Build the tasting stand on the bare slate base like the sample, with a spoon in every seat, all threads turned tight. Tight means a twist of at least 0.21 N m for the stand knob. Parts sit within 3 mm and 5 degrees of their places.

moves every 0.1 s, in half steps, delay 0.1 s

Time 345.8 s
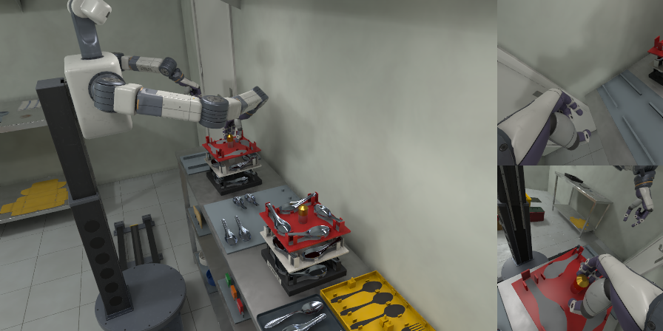C527 R474653620484597481424500565047t515517624i522579625m505579626r488578622l472579609e465597544 L423637704500600500409500459019t515477624i515430626m506457573r490460566l479461559e323584727

R456500465m499499500e502498437
R443500423
R452498414
R487500453
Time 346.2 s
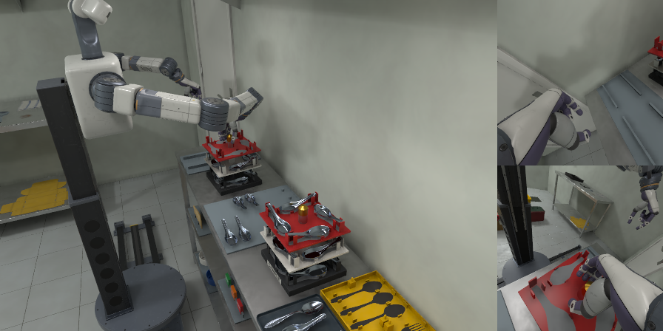C527 R467653613484597481424500565046t515517624i521577625m504577625r488578622l472580609e465597538 L423637704500600500409500459019t515477624i515430626m506457573r490460566l479461559e323584727

R525502506
R549502549
R555500563
R547500567l498495501
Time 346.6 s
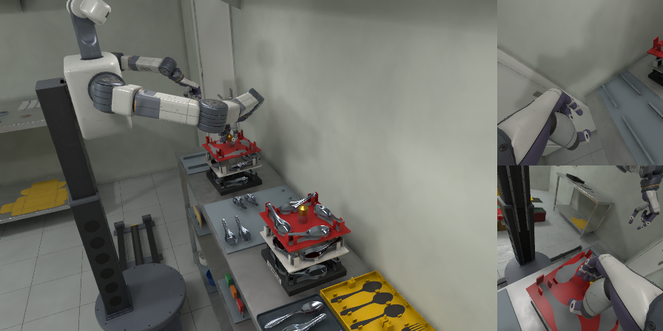C527 R470653614484597481423500564046t515517624i521577625m503577625r489583622l474582609e465598536 L422636704500600500409500459019t515477624i515430626m506457573r490460566l479461559e323584727

R530500557m500498499r499495499l499499500
R490500513m500495499r500499500e501494508
R456500465m500499499e502498437
R442500424e502498394
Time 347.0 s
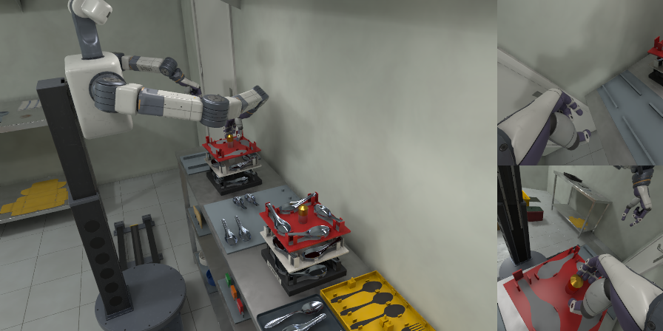C527 R473654621484597481424500565046t515517624i521578625m504577625r488577621l472580609e465597548 L423637704500600500409500459019t515477624i515430626m506457573r490460566l479461559e323584727

R452500414
R487500453m500500501
R525502506
R549502549
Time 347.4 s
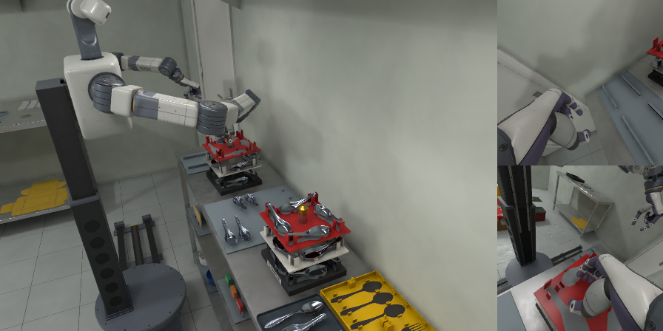C527 R466653609484597482424500565046t515517624i521577625m504577625r488578622l473581609e465597531 L423636703500600501409500459019t515477624i515430626m506457573r490460566l479461559e323584727

R553500562
R547500567l499496501
R533500562m500498499r499495499l500499501
R519500542m500496498r499499500
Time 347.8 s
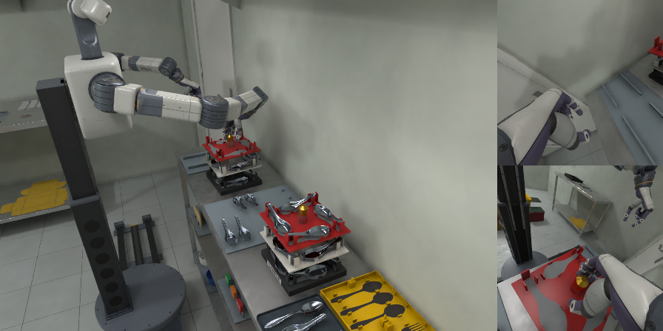C527 R474654620484597481424500565047t515517624i522579625m504579626r488578622l473580609e465597544 L423637704500600500409500459019t515477624i515430626m506457573r490460566l479461559e323584727

Rm500499499
hold
hold
hold
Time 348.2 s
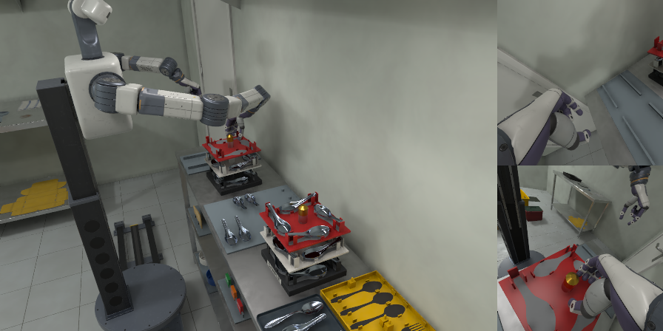C527 R476653624484597481424500565045t515517624i521577625m504577625r487578622l473580610e465597551 L423637704500600500409500459019t515477624i515430626m506457573r490460566l479461559e323584727

R473500473e505496454
R448502446e504498411
R436502418e500502386
R448500416e495500396
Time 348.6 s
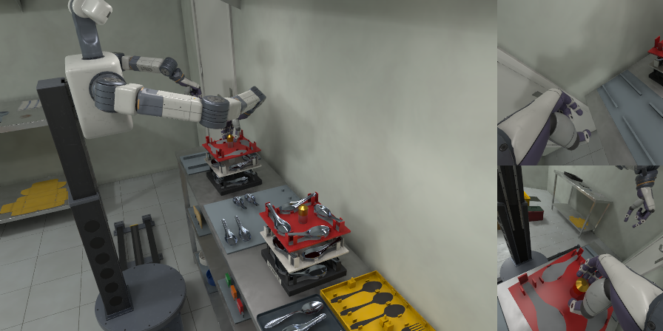C527 R470654618484597481424500565045t515517624i521577625m504577625r487578622l473580610e465597543 L423637704500600500409500459019t515477624i515430626m506457573r490460566l479461559e323584727

R486498455
R524500508
R549502549l500500499
R553502562l497499500
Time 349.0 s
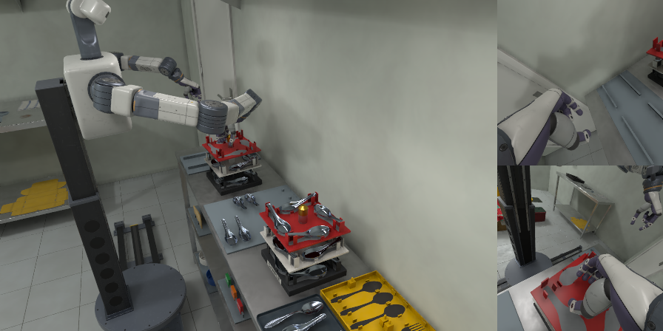C527 R469653613484597482424500565045t515517624i521577625m504577625r488580622l474582609e465597536 L423636704500600500409500459019t515477624i515430626m506457573r490460566l479461559e323584727

R547500565l498498500
R529500554
R492500511m500497500l500499500
R456500462e504498438
